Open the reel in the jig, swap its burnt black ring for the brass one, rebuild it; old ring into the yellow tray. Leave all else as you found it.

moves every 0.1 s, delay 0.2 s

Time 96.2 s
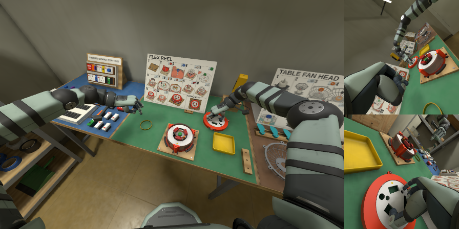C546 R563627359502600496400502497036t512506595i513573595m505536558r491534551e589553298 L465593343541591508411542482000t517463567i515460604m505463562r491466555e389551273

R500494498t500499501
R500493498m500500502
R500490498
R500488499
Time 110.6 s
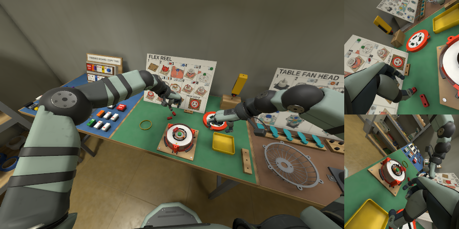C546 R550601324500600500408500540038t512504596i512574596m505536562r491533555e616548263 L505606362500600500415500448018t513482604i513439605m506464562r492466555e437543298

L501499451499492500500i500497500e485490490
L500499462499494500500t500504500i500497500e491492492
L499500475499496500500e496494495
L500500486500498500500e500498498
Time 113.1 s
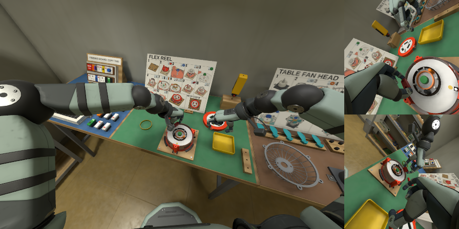C546 R550600324500600500408500540038t512504596i512574596m505536562r491533555e616548264 L507606339500600500423500436014t513479604i513440605m506463561r492466554e428536293

L505522536501502500500i502511498r500500498
L502533520m500500497r500500498
L499540507t501491498i501508498e504528512
L498535500t500497499i500503499m500500501r500500501e500524509
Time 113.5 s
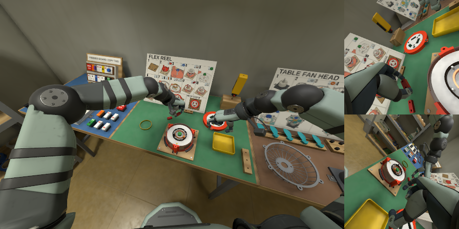C546 R550601324500600500408500540038t512504596i512574596m505536562r491533555e616548263 L510611358500600499420499440014t513479604i512441605m506463557r492466551e439543299

L498524498t500501500i499500500e501516506
L499512498t500501500e501509503
Lt500501500i500499500
Lt500501500
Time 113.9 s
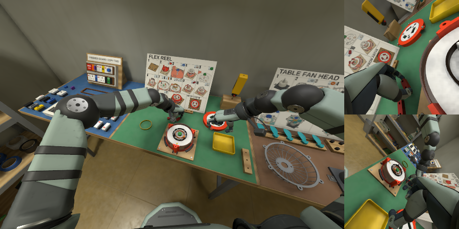C546 R550600324500600500408500540038t512504596i512574596m505536562r491533555e616548263 L510625360500600500420500440015t513479604i512440605m506463557r492466551e440552302

Lt500503500i500497500
Lt500508500i500492500m500500502r500500501
Lt500511500i500490500m500500503r500500503
Lt500510500i501490500m500500504r500500503
Ri500500501 Lt500507500i501493500r500500503
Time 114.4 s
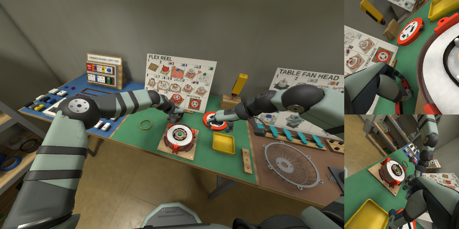C546 R550600324500600500408500540038t512504596i512574596m505536562r491533555e616548264 L510626360500600500420500440020t513483604i512438605m506463558r492466551e440553303

Rt501498502i500503503 L499500499t500502500
Rt501494506i500508507 Lt500498500m500500501
Rt503489507i500510507 Lt500497500i500499500
Rt500488505i500510504 Lt500496500i500501500
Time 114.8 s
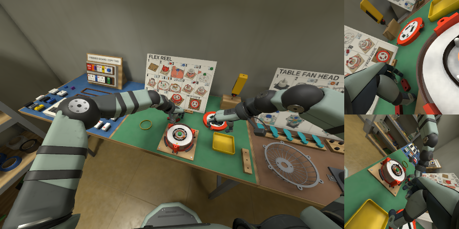C546 R550600324500600500408500540039t513504596i512575598m505536562r491533555e616548264 L510626360500600500420500440034t512492604i513428605m506463561r492466555e440553303

Ri501506501
Lt500496500i500502500
Rt499499500 Li500503500
Li500503500
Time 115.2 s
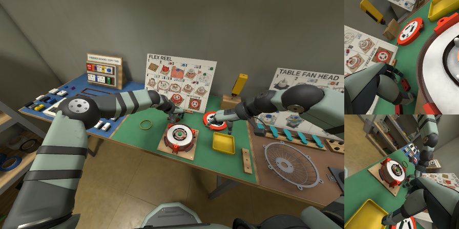C546 R550600324500600500408500540059t514491604i512589604m505536562r491533555e616548264 L510626360500600500420500440032t513491604i513428605m506464562r492466555e440553303

Lt500498500i500501500
L499498499t500499500i500502500
L499488499t500495500i500506500
L499474499t500491499i500510499m500500498r500500498
L499460498500501500500t500501500i500501500m500500501r500500501
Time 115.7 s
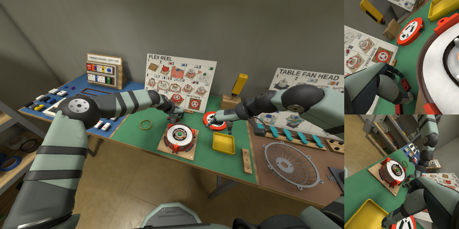C546 R550600324500600500408500540060t513490603i513588604m505536562r491533555e616548264 L510626360500600500420500440029t513489604i513430605m506464562r492466555e440553303

L494454497i500497500r500500501
L478463495500502500500r500500501
L461478492500504500500
L451490491500505500500
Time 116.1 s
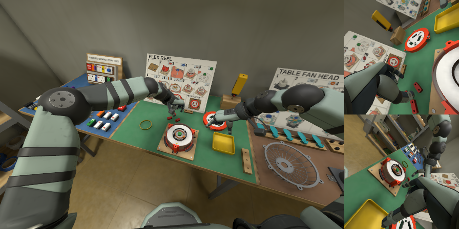C546 R550600324500600500408500540060t513490603i513588604m505536562r491533555e616548263 L509611360500600500420500441025t513486604i513434605m506464562r492467556e439544299

L448496490500506500500e460500488
L449498490500506500500
L450498490500505500500t500502500i500499500
L450500490499505500500
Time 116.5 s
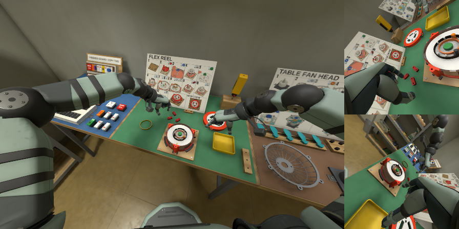C546 R550600324500600500408500540060t513490603i513588604m505536562r491533555e616548264 L488605356500600500415500447028t512489604i513433605m506464563r492466556e423540294

R494500499 L453505490499505500500i500498500
R475503502500502500500 L465518492500504500500t500504500i500495500
R455506505500503500500i500501500 L479530496t500501500i500498500
R446507506500503500500 L490530498t500504500i500496500
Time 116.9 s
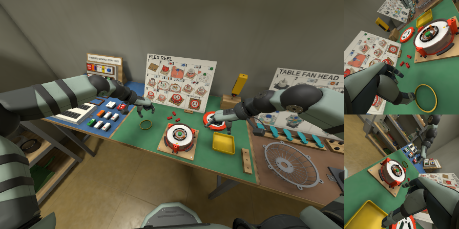C546 R548601325500600500408500540060t513490603i513588604m505536562r491533555e616548264 L467607353500600500411500454030t512490604i513431605m506464563r492466556e408541287

R446507506500503500500t500501500 L496522499t500501500i500499500
R448506505501503501500e466488534 L500511499500501500500t500504500i500496500
R451506504501503501500e465492532 L501504498t501507500i500494500e500506504
R461505503500503501500 Lt501510500i500491500
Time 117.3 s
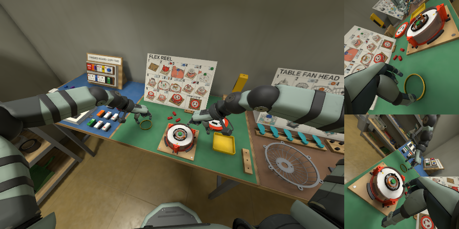C546 R526604327501600499410501544059t513490603i513588604m505536562r491533555e605540276 L464618352500600500411500455035t512493604i513427605m506464563r492466556e405546286

R472504501i500499500 Lt500511500i500490500
R485501500 Lt500510499i500490499
R495500500 L501499499
hold
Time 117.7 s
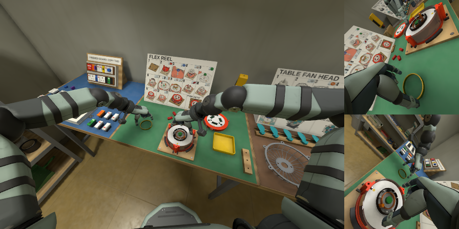C546 R510606329500600499412501547059t513491603i513588604m505536562r491533555e592537287 L464619352500600500411500455053t513505605i513416605m506464563r492466556e405547287

hold
hold
hold
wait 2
R501500499 L501499499
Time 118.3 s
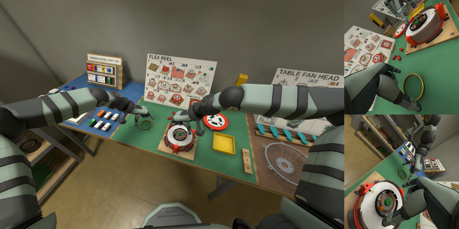C546 R510606330500600500412500547059t513491603i513587604m505536562r491533555e591537288 L464619352500600500410500455059t513509604i513412604m506464563r492466556e405547287

hold
R501500499
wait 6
R501506498
R501512498
R501515498
R501515498501501500500t500506501i499494501
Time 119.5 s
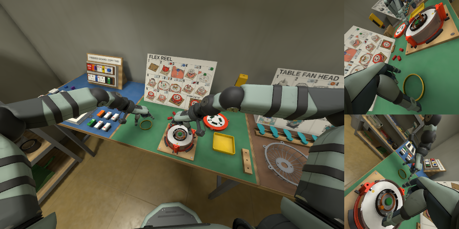C546 R510608329500600500412500547059t513491603i513587604m505536562r491533555e591537288 L464619352500600500410500455059t513509604i513412604m506464563r492466556e405547287

R501512498t500509501i499491501
R500509498t500508501i500491501
R500505499t500506500i500493500
R500501499t500505500i500494500
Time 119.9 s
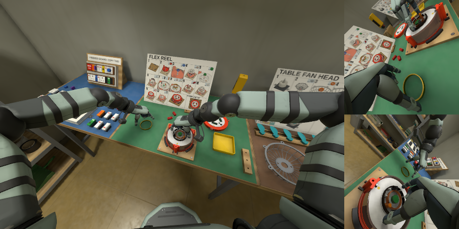C546 R510614329500600500412500548051t513496604i512582605m505536562r491533555e591540290 L464619352500600500411500455059t513509604i513412604m506464563r492466556e405547287

Rt500502500i500498500
Rt500507501i500494501m500500499
Rt500512501i501489501m500500497r500500498
Rt500513501i501487501
R500498499m500500497r500500497
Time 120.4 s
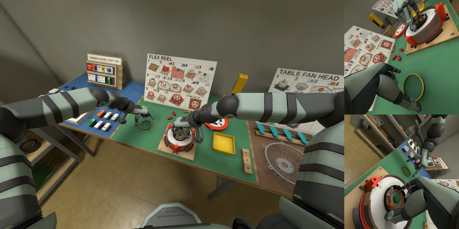C546 R510615329500600500412500548045t513500604i512577605m505536562r491533555e591541290 L464619352500600500410500455059t513509604i513412604m506464563r492466556e405547287

R500494499m500500497
R500489499r500500498
R500483499t501513500m500500497r500500498
R504481498500501500500
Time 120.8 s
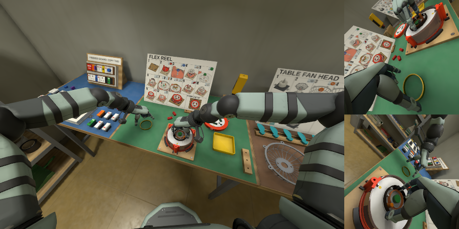C546 R510614329500600500412500548043t512501605i513577605m505537558r491534552e591540290 L464619352500600500411500455059t513509604i513412604m506464563r492466556e405547287

R521485496500506499500m500500498r500500498
R539491494500512499500i500487500m500500498r500501498e529505478
R550496494500516500500
R553498493500517501500
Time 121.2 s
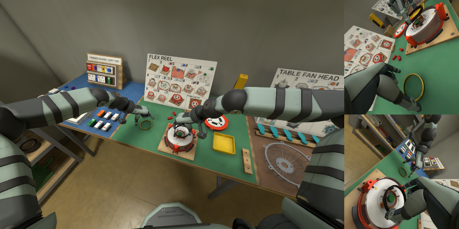C546 R514608328501600500414500551043t513501604i513577605m505537555r491534550e595537285 L464619352500600500411500455059t513509604i513412604m506464563r492466556e405547287

R552499493500516500500m500501499r500501499
R551500493500516499500
R552499494500517499500
R551500494500517500500
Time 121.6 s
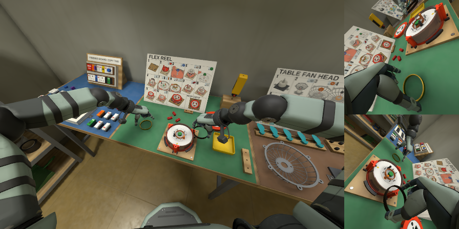C546 R536606326500600500429500570043t513501604i512576605m505537554r491535548e610543271 L464619352500600500410500455059t513509604i513412604m506464563r492466556e404547287

R546508494500515500500m500500499r500501499
R538517495500512499500
R522520497500507499500
R508518499
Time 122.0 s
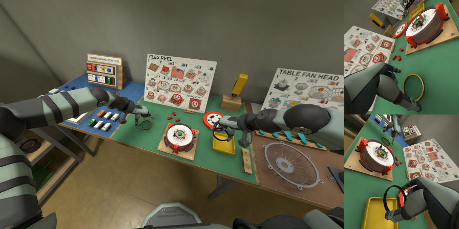C546 R557608323499600500448499585044t513501604i512576605m505538553r491536548e621555257 L464619353500600500410500455059t513509604i513412604m506464563r492466556e405547288

R501512499 L499500499
R499505499
hold
hold
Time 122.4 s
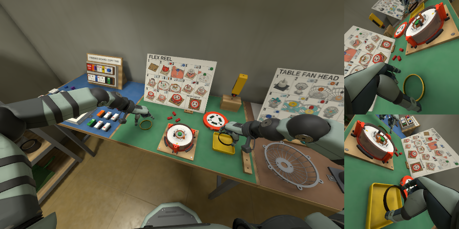C546 R563615322500600500453500588044t513501604i512576605m505538552r491536547e623562254 L464619353500600500411500455059t513509604i513412604m506464563r492466556e405547288

hold
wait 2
R498499499t499513500i501488500
hold
hold
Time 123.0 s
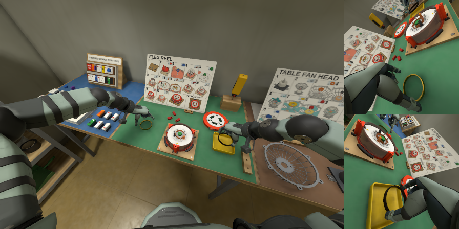C546 R563616322500600500453500588044t513501604i512576605m505538552r491536547e623562254 L464619353500600500410500455059t513509604i513412604m506464563r492466556e405547288

hold
R500511499500501500500
R501522499t501509501i501490501
R501524499t500503500i500497500
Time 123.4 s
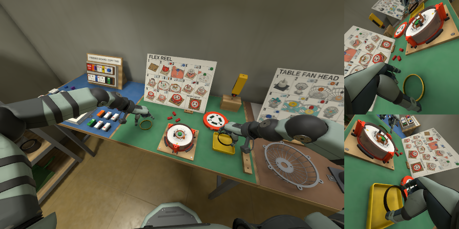C546 R563617322500600500453500589044t512501604i512577605m505538552r491536547e623562254 L464619353500600500411500455059t513509604i513412604m506464563r492466556e405547288

R500519499t500499500i500501500
R499510499
R499503499t500499500i500501500
hold
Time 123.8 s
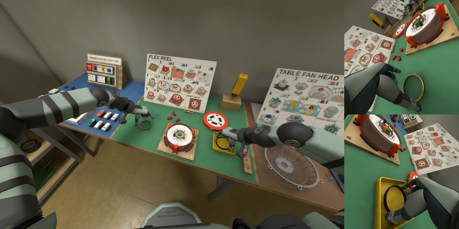C546 R563626322500600500454500589046t512500604i512578605m505538552r491536547e623565255 L464619352500600500411500455059t513509604i513412604m506464563r492466556e405547287

Rt500497500i500503500
Rt500494500i500506500m500499503r500499502
Rt501494500i500506500m500500505r500499504
Rm500500506r500499504
R500498498m500500505r500499505 L500500499
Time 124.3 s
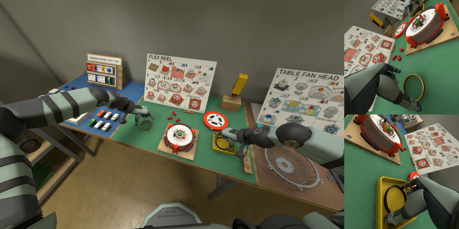C546 R563627322500600500454500589053t512494604i512584605m505537554r491536548e623565255 L464619353500600500411500455059t513509604i513412604m506464563r492466556e405547288

R500488498m500500505r500499504 L500507500
R500476499t500501500r500499504 L499515500500499500500t500495501i500501500
R499463501500499500500m500500502 L499517500t500492501i500504501
R499455503500497500500 L499514500t500492501
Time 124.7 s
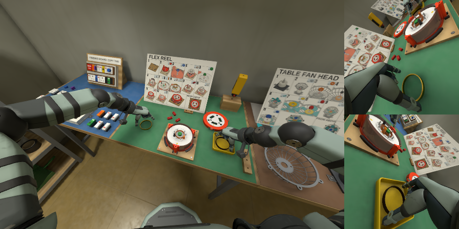C546 R563623322500600500454500589057t513492604i512586605m505537561r492534554e623565254 L464621353500600500411500455059t513509604i513412604m506464563r492466556e405548288

R499463511500489500500 L499508499501500500500t500495500i500506501
R499479520500481500500 Lt500496500i500507501
R499492525500477500500 Lt500496500i500506500
R499497526500476500500e488487523 L500500500t500495500i500504500
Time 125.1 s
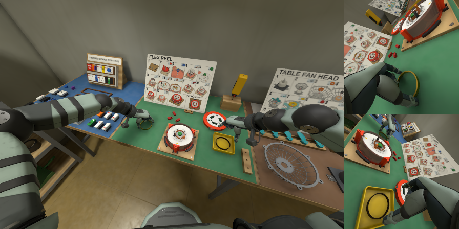C546 R563608326500600500444500583055t513493604i512586605m505537562r492534555e622558255 L464626353500600500411500455047t513500605i513418605m506464563r492466556e405551290

R499499527500476500500 Lt500497500i500501500
R499499526500476500500 Lt500492500i500507501m500500498r500500499
R498499526501475500500 Lt500486500i500513501m500500497r500500497
R498500526501476500500 Lt500485500i500515501
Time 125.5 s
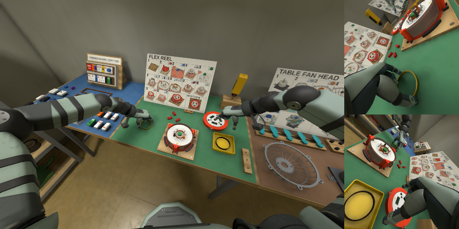C546 R563606338500600500418500558056t513493604i512586605m505537562r492534555e617552264 L464626353500600500411500455044t513499604i513420605m506464563r492466556e405551289

R499500526500476500500 Lt500484500i501516501m500500497
R499500526500476500500 Lm500500497r500500498
R498504525500477500500 Lr500500498
R498510523500479500500 Li501515500m500500497r500500498
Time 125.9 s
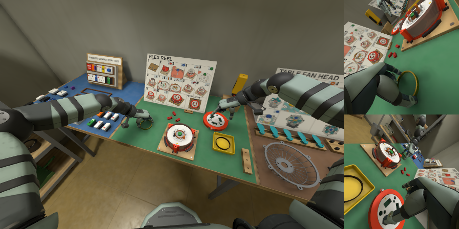C546 R563607350500600500403500524056t513493604i512586605m505537562r492534555e606545278 L464626353500600500411500455042t513497604i512422606m506463559r492466553e405551289

R499519515501486500500
R500526506 Lm500500497r500500498
R501519500
R500507498500500500500
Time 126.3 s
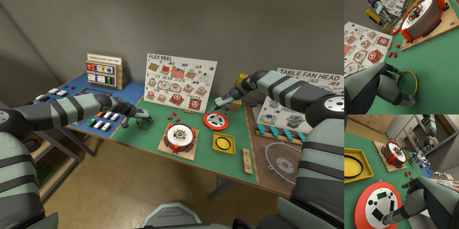C546 R563613358500600500400500498056t513493604i512586605m505537562r492534555e592546292 L464626353500600500411500455042t513497604i513422605m506463556r492466551e405550289

R499500498 L499499499500500500500t501484500m500499498r500499498
hold
L499498499
L500486499
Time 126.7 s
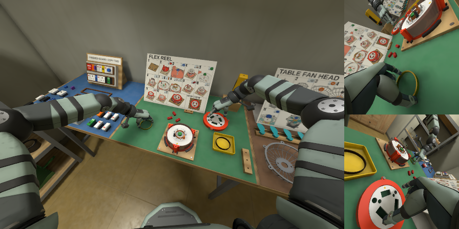C546 R563617358500600500400500498056t513493604i512586605m505537562r492534555e592548294 L464626353500600500411500455042t513497604i513422605m506463553r492466548e405550289

L501471499r500499499
L501460498
L503457497
L515463491
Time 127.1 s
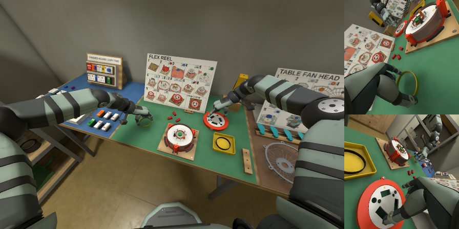C546 R563617358500600500400500498056t513493604i512586605m505537562r492534555e592548293 L464618353500600500411500454043t513497605i513422605m506462553r492465547e405547287

L528472484
L539484478e510492503
L545494475
L546500474
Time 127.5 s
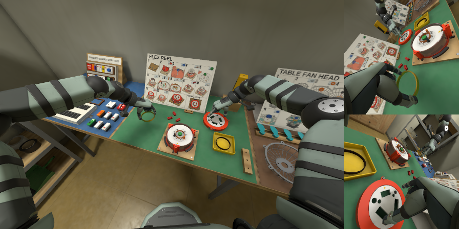C546 R563617358500600500400500498056t513493604i512586605m505537562r492534555e592548294 L472604348499600500411500454043t513497605i513422605m506462553r492464547e407539284

L547500474
L546499474
L546499475
L542503476
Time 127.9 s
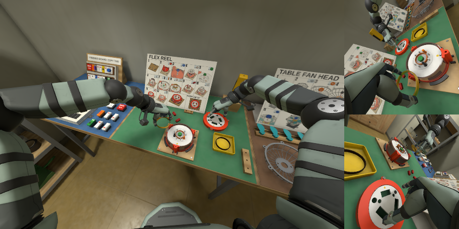C546 R563617358500600500400500498056t513493604i512586605m505537562r492534555e592548294 L493604337499600500411499454043t513497605i513422605m506462553r492464547e414536287

L535507479500500499500
L521509487
L508510495
L500507498
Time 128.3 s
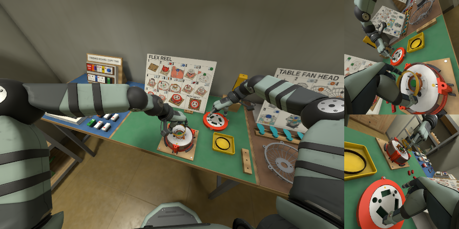C546 R563617358499600500400499498056t513493604i512586605m505537562r492534555e591548294 L509606328499600500411500454043t513497605i513422605m506462553r492464547e425534290

L498503499
hold
hold
hold
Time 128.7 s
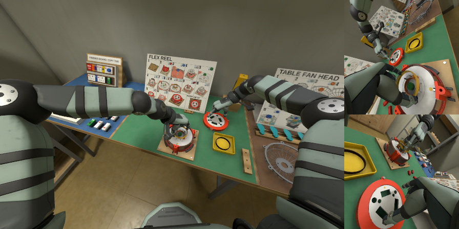C546 R563617358500600500400500498056t513493604i512586605m505537562r492534555e592548294 L510609327500600500411500454043t513497605i513422605m506462553r492464547e427535292

hold
hold
L498499499
hold
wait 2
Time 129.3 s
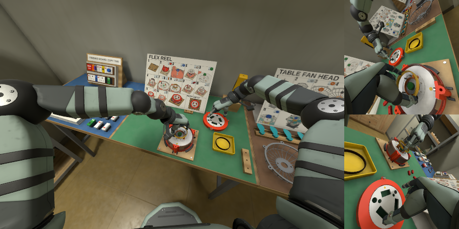C546 R563617358500600500400500498056t513493604i512586605m505537562r492534555e592548294 L510609327500600500411500454043t513497605i513422605m506462553r492464547e427535292

L498503499501500500500e499506503
L497507498
L498508498501500500500t502484500r500499500
L499508499
L500508499
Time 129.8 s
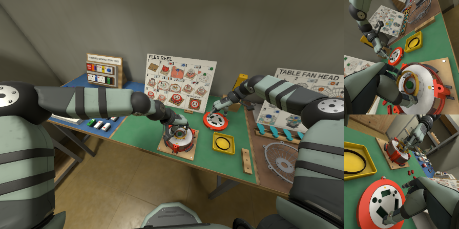C546 R563617358499600500400499498056t513493604i512586605m505537562r492534555e592548294 L509610327500600501411500454043t513497605i513422605m506462553r492464547e426536292

L499509499
L498507499
hold
hold
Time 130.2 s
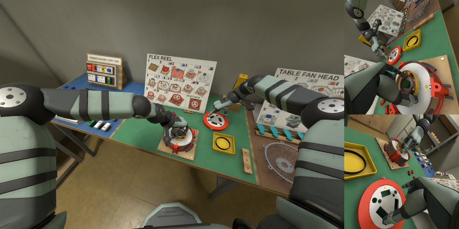C546 R563617358500600500400500498056t513493604i512586605m505537562r492534555e592548294 L509613328500600502411501454043t514497605i513422605m506462553r492464547e426538294

hold
L499500498
hold
L500500499
